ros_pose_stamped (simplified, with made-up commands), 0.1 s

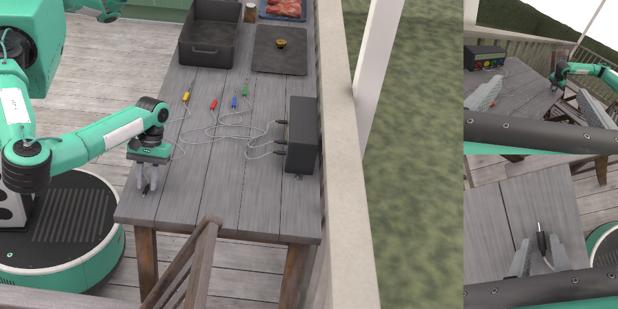R 452 -416 22, -8 -34 -94, -98 19 1, 27. L 453 177 329, 37 -93 -8, -89 -38 25, 110. Base. Camera 598 -1526 1054, 6 77 -64, 100 -3 5
right_pose: {position: {x: 0.4517, y: -0.4156, z: 0.0220}, orientation: {x: 0.626, y: -0.759, z: 0.109, w: 0.141}}
right_gripper: {position: 0.0272}
left_pose: {position: {x: 0.4530, y: 0.1765, z: 0.3285}, orientation: {x: 0.656, y: -0.333, z: 0.508, w: 0.447}}
left_gripper: {position: 0.1100}
base: {forward: 0.0000, left: 0.0000, turn_left: 0.000}

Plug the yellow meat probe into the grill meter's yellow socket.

right_pose: {position: {x: 0.4515, y: -0.4149, z: 0.0163}, orientation: {x: 0.627, y: -0.759, z: 0.109, w: 0.140}}
left_pose: {position: {x: 0.4530, y: 0.1767, z: 0.3284}, orientation: {x: 0.656, y: -0.334, z: 0.509, w: 0.447}}
